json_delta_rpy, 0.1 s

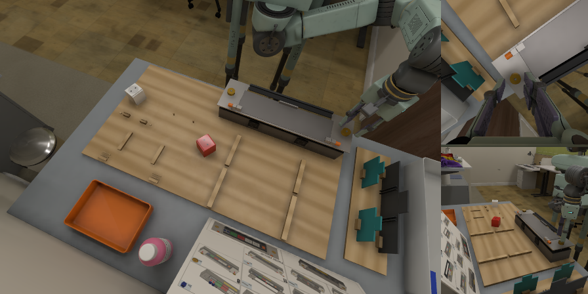R 531 293 137, 0 0 -100, -68 -73 0, 36. Base. Camera 920 -17 624, -42 -7 -90, -24 97 4

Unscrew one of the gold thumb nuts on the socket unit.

{}
